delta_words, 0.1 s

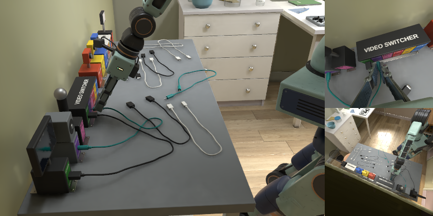R -198 462 802, -50 87 -2, -3 1 100, 10. Base. Camera 1313, -1 51 86, 100 2 0

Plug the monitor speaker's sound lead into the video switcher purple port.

R left 9 tipleft 1 close 10 B500500500
